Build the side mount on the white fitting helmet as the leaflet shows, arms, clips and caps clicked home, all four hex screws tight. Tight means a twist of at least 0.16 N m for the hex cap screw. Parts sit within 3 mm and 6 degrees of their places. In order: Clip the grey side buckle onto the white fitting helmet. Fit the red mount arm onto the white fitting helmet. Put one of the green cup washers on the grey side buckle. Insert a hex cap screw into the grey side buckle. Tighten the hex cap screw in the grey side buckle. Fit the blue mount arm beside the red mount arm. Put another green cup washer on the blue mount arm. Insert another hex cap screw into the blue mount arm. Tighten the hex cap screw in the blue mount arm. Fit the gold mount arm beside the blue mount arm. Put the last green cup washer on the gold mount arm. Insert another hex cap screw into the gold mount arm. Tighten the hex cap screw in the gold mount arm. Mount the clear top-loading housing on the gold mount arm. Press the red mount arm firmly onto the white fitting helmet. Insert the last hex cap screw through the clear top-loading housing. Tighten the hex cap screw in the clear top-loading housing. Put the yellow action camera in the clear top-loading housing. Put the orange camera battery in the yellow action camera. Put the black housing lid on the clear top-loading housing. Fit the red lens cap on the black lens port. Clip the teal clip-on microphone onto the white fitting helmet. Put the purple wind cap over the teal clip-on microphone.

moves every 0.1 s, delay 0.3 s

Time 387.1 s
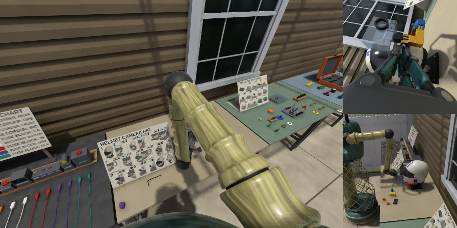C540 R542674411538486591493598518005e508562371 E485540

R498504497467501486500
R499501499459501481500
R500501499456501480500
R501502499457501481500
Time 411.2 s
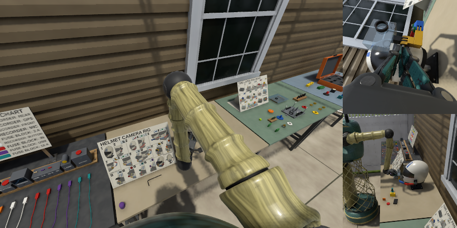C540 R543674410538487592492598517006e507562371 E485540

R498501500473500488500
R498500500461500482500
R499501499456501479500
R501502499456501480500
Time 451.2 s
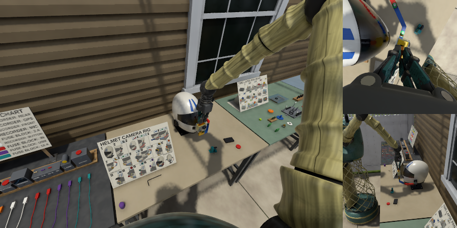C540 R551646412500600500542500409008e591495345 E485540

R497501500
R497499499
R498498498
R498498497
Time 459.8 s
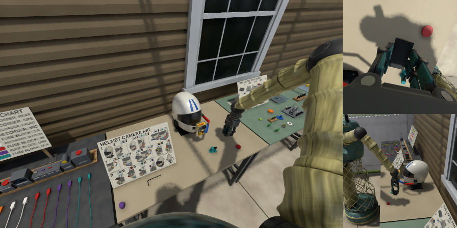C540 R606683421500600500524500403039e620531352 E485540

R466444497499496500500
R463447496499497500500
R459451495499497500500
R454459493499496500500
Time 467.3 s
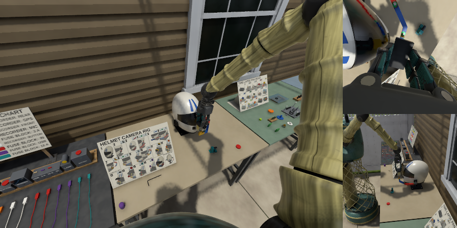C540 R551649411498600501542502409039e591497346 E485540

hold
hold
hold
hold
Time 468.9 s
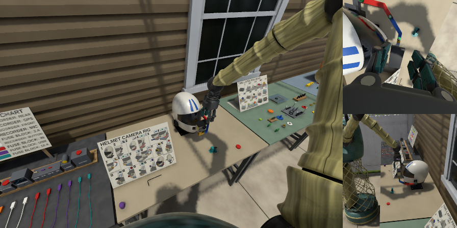C540 R561640414497600500532501405053e599494340 E485540

R546536497500513500500
R543540496500511499500
R540542494500511499500
R539543493500510499500
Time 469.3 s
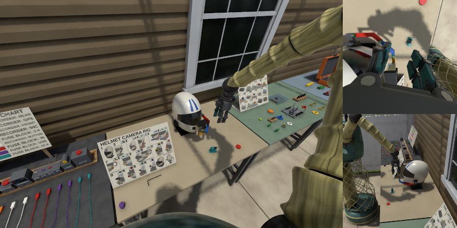C540 R580644416496600500512500401051e609499339 E485540

R539544492500509499500
R539544493501509498500
R540544492501508498500
R539541492501507499500
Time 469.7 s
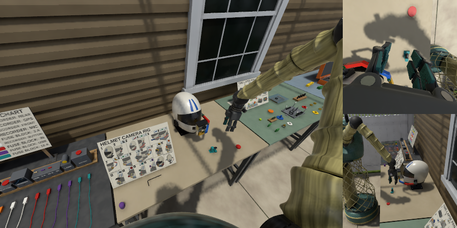C540 R599663413496600499494499400051e616510343 E485540

R536537493501507499500
R531529494501506498500
R522521495501504498500
R513512497500502499500
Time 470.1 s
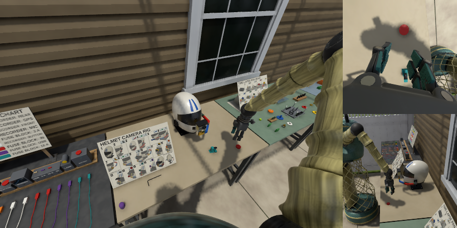C540 R619685409498600500480499402051e623524347 E485540

R506505498
hold
hold
hold
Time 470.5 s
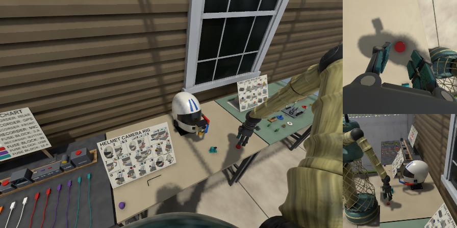C540 R628695407500600500474500404051e626532348 E485540

hold
hold
R499499500
hold
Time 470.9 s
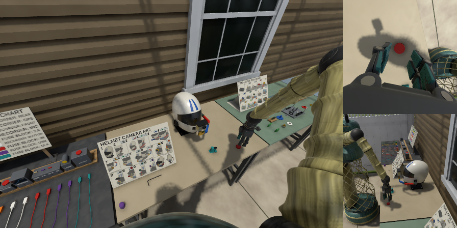C540 R630695407500600500473500404051e627533348 E485540

hold
R499499500
hold
hold
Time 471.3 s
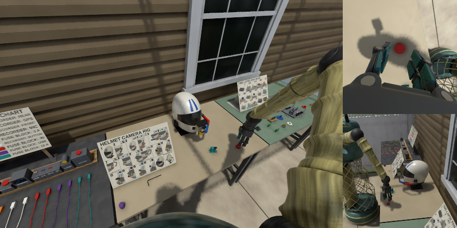C540 R630695407500600500473500404051e627532348 E485540

R499503500500501500500
R499506500
R499511499
R499515499
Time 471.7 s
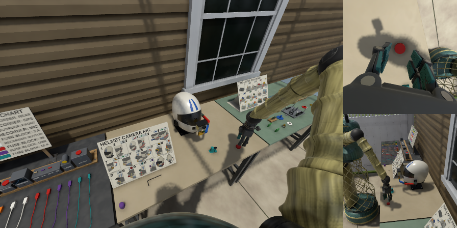C540 R630696408500600500473500404051e626533348 E485540

R499518500
R499518500
R499516499
R499513499
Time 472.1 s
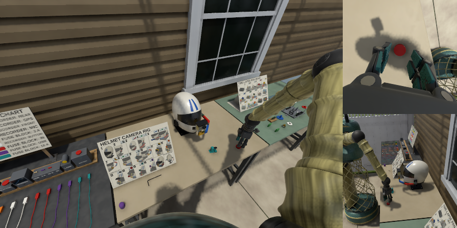C540 R630701408500600500473500404051e626536350 E485540

R499509499
R499505500
R499502500
hold
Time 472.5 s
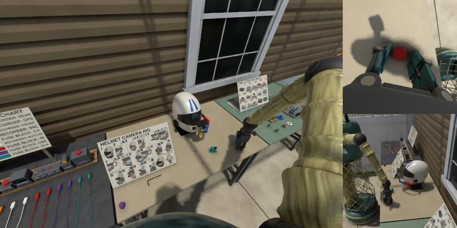C540 R630708408500600500472500404051e626543353 E485540

hold
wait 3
R500501499
R500503499
R499504500
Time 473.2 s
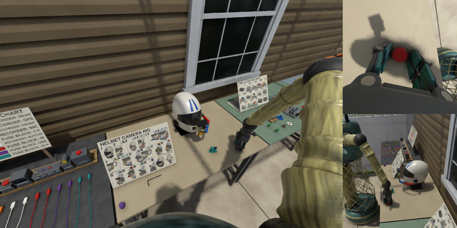C540 R629709408500600500472500404051e625544353 E485540

R499505500
R499499500
hold
R500500500
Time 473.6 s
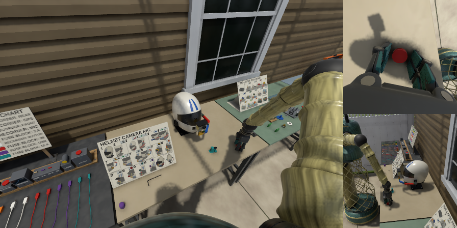C540 R630711408500600500473500404051e625545354 E485540

hold
hold
hold
R499497500
R499494500501500500460
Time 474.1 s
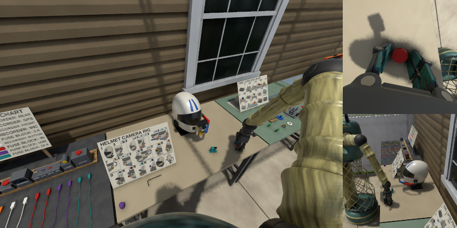C540 R630710408500600500472500404051e626545353 E485540

R499495500501500500460
R500498499500500500460
R500499499500500500490
R500500500500500500490
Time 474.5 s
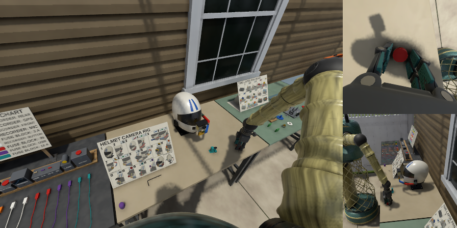C540 R629709408500600501472501404035e626544353 E485540

R499500500500500500490
hold
hold
hold
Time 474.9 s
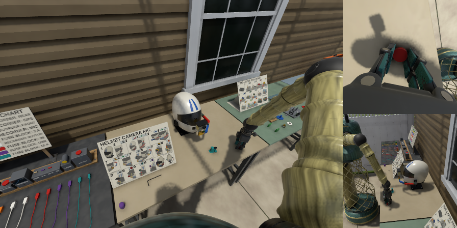C540 R630709408500600501472501404033e626544353 E485540

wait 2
R500496499
R499492499
R494487499502499501500
R488482498505497501500
R479478494509495503500
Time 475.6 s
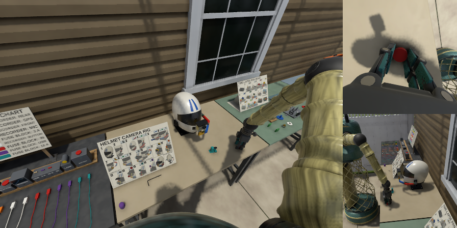C540 R630709407500600501472501404033e626543352 E485540

R469475493514492504500
R460474490519489505500
R453474489523487507500
R451472488526486508500
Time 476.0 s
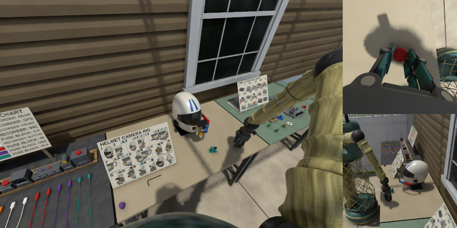C540 R623700406496599511478510403032e627535349 E485540

R452471487528486508500
R452470487530486508500e505494493
R452469487532486507500e516506491
R454469489533488507500e524518492
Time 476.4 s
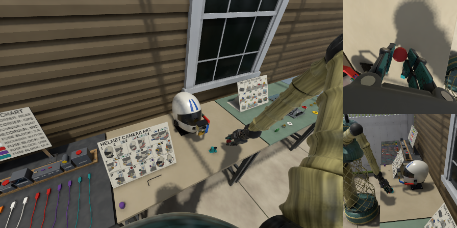C540 R603688402482588544494543410032e623522346 E485540

R453469491534489507500e529530494
R451471493535492505500e528542499
R452473494535495504500e523552504
R456477496532497504500e515554509
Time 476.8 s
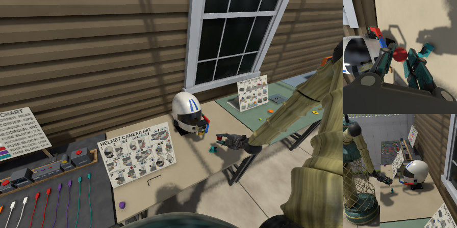C540 R582674397463557574502580440032e626523344 E485540

R461481498527499503500e506551512
R471488499520501502500
R482494500513501501500
R491498500
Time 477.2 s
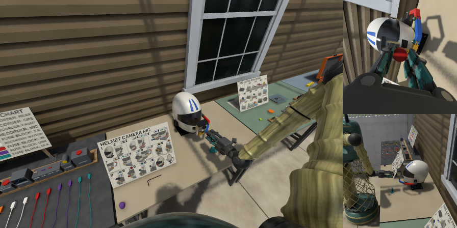C540 R562663395457515589500599484032e634541345 E485540

hold
hold
R500500500
hold
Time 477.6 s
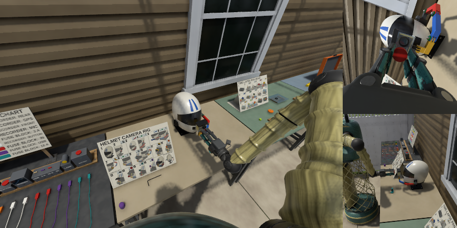C540 R556660395458500591499600500032e633552350 E485540

hold
R499500500
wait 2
R501500503501500500500
R504500506
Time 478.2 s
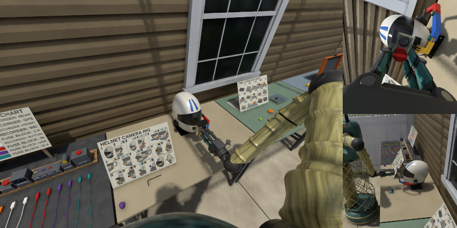C540 R556660395458500591499600500032e633552350 E485540

R507501510
R509501513
R507501512
R504501509
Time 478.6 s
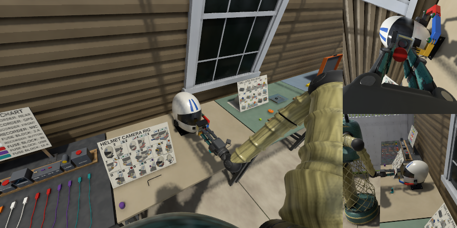C540 R556660396458499591499600500032e633552350 E485540

R501500506
R499499503
R498499501501500500500
hold
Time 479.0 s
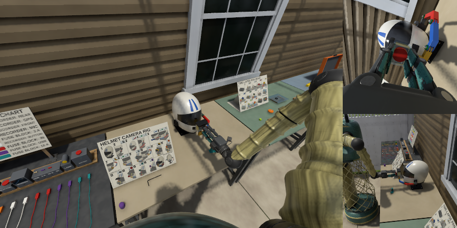C540 R560661402458499591499600501032e633552349 E485540

hold
hold
hold
hold
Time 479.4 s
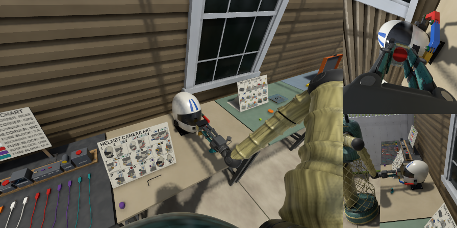C540 R559661403458498591499600501032e633552350 E485540

R500499499
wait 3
R499500500
R498500501
R498500503
R497499504
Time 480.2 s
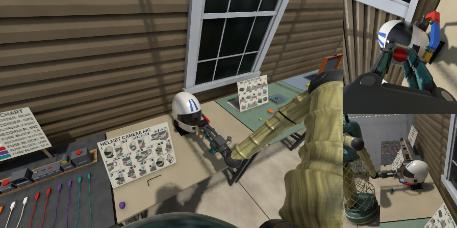C540 R560661402458498591499600501032e633552350 E485540

R497499504
R498499503
hold
R499500501
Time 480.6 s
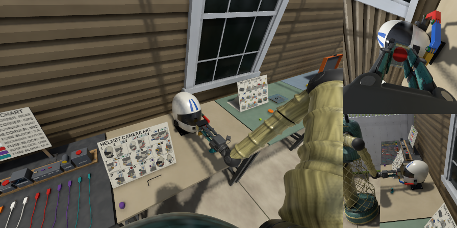C540 R559661404458498591499600501032e632552350 E485540

hold
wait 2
R498499502499500499500
R497499504
R497500506498500499500e499496500
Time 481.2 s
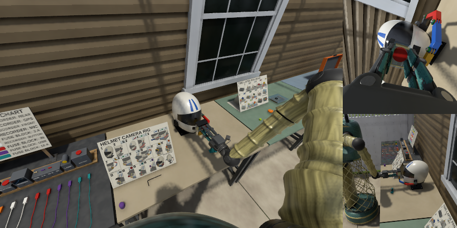C540 R558661404458498591499600501032e632552351 E485540

R497500507e499498500
R497500506e498497501
Re498497501
R498501505
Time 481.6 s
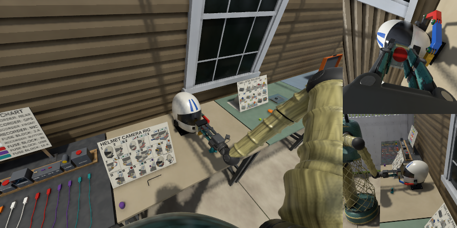C540 R558661406458500591500600500032e631551351 E485540

R500501501500500500500
R502501496501500500500
R501501496
R500500497500500500500
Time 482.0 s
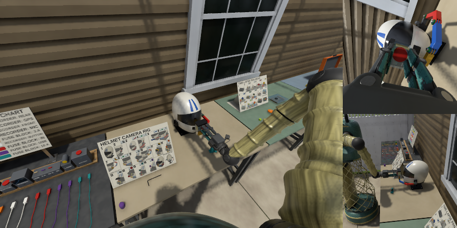C540 R558661405458500591500600500032e631551351 E485540

hold
hold
R499499499
R499500500499500500515
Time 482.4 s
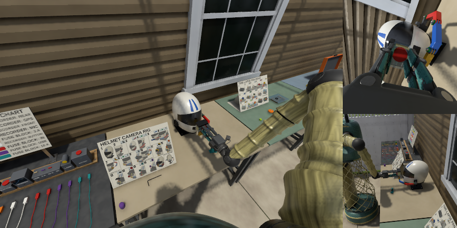C540 R559661404458498591500600502032e632552350 E485540

R499500500
hold
R499499500
hold
R500500498
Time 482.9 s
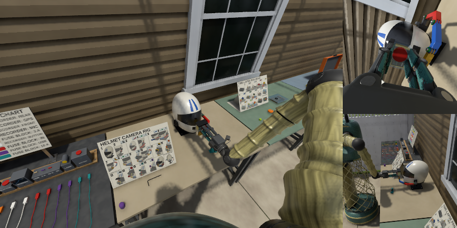C540 R559661405458498591499600502044e632552351 E485540

R501500496
R502499494
R503500492
R505502488496499501500
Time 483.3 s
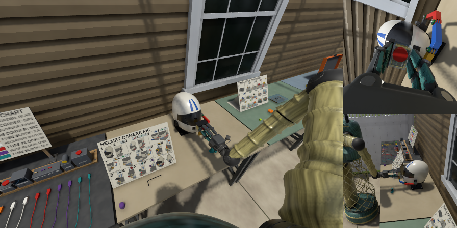C540 R558661404458499591500600501048e632552351 E485540

R508504486491499502496e510490489
R510506486484498503500e512479484
R511509486477497505500
R512511489470496506500
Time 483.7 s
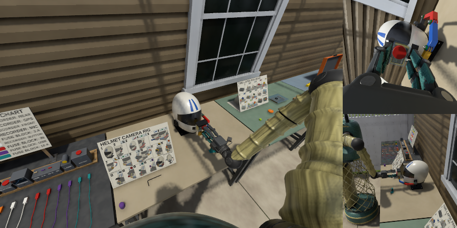C540 R560662401458501591499600498048e634551349 E485540

R512513492466495507500
R512513496466495507500
R512513499466495506500e497468486
R512512502471495504500
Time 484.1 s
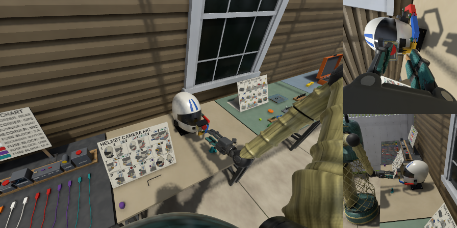C540 R565666395453527584492594466044e636538342 E485540

R511511503476495502500
R509511504479494501500
R508512505481494501500
R508514506482494500500
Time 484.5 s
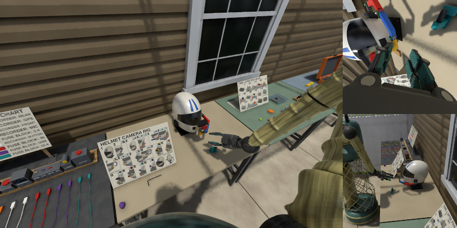C540 R570672394443556559488566426044e636525337 E485540

R508517506481493500500e444495541
R509520506480491500500e444505541
R512523506479490499500e439516544
R513524506479490498500e436526544
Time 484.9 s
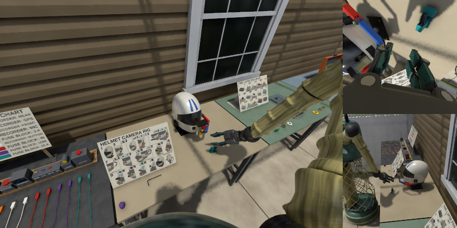C540 R574677396437569536494542409044e626522343 E485540

R509521506482491498500e448528534
R506515504488493498500
R503507501494496499500
hold
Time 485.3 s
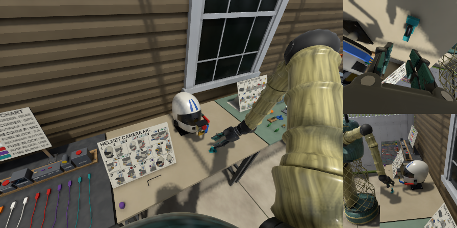C540 R580687399435576504509512401044e600529362 E485540

hold
hold
hold
hold
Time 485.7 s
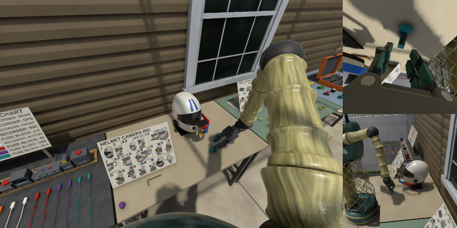C540 R582691400436576490515500401044e591535367 E485540

R501499500
hold
hold
hold
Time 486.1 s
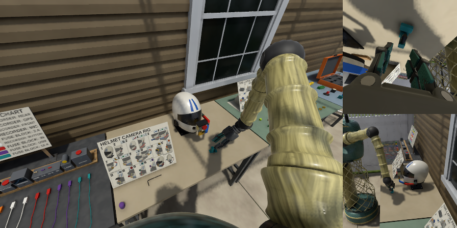C540 R582691400436576490515500401044e592535367 E485540

R499503499
R497507499
R496512499500499500500
R494515499500498500500
R493516499
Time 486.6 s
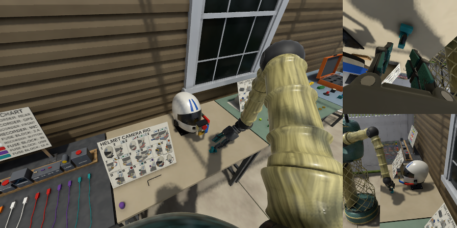C540 R582691400436576491515500401044e592536367 E485540

R494517499
R494515499e501512503
R495513498e502510502
R496509499e501508502
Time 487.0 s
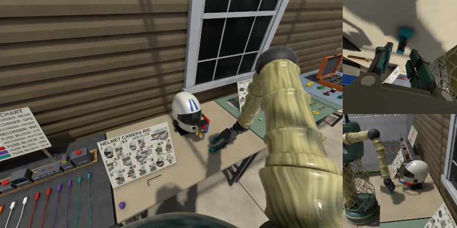C540 R580698399436576489517500401044e591541369 E485540

R497505499e500504501
Re501501500
R499500500
hold
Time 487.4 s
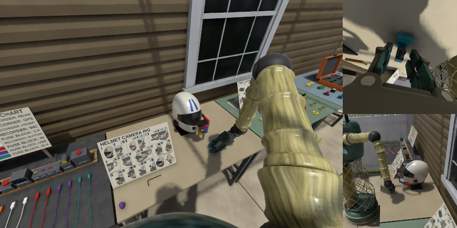C540 R578703399436576489517500401044e591546371 E485540

R500500500500500500460
R500499500500500500460
R499499499500500500460
hold
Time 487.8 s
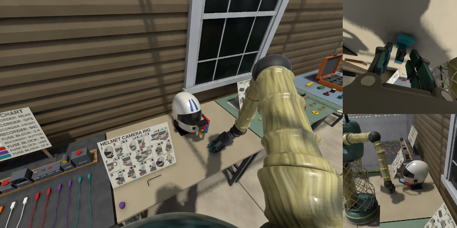C540 R578705399436576489517500401044e591547371 E485540

hold
hold
hold
hold
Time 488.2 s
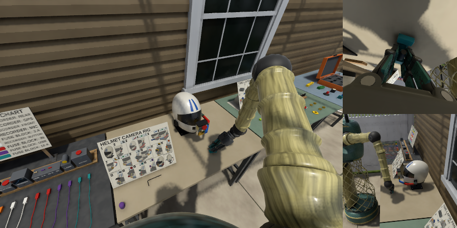C540 R578704399436576489517500401017e591547371 E485540

R500496500
R499492499500500499500
R496485495501500498500
R493478489503500497500
R487469483506499494500e498456486
R481464477508499491500
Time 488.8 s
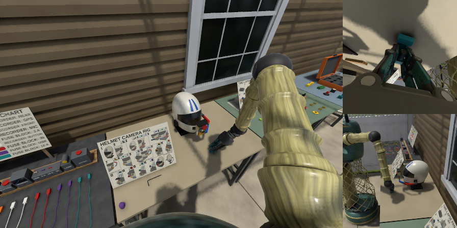C540 R578703399437577489517500401017e590545370 E485540

R475459473510500489500
R470457471511500488500e505437467
R467455474512500486500e512441462
R468454480511500486500e522450458
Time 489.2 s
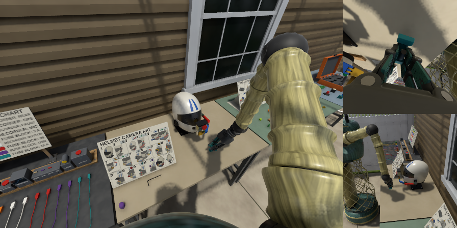C540 R572691392444583496517507402017e589527365 E485540

R468456488510501486500e535465458
R468459494509501487500e542482463
R466458500509501486500e523485474
R463456506510501485500e487477486
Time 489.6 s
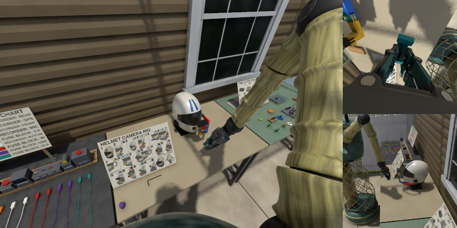C540 R559671382462592512520521404017e597502348 E485540

R460457514509501484500e470477496
R458460519508502483500e469485503
R460465524507502483500e452483506
R464471528506502484500e432479507
